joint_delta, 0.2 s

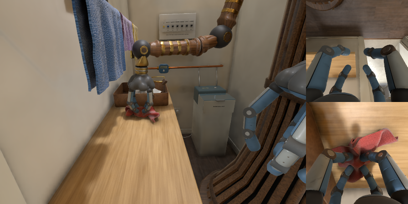R joints -7 11 -13 79 1 -86 -25, 617 -74 891, 7 0 -100, 71 70 5, 35, tips 0 -29 177, 24 0 175, 0 26 175, -27 -1 176. L joints 9 -34 22 131 20 -82 -70, 317 408 1004, 31 0 -95, -67 71 -22, 59, tips 0 40 179, 40 0 179, 0 -39 179, -39 0 179. Torso joints 667. Base. Camera 534 632 1202, 3 -93 -36, -100 -2 -3

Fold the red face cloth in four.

R500500500498500501500507t500498501i505500502m500505502r497501502 L500500500500500500500501t500500500i500500500m500500500r500500500 B500500500
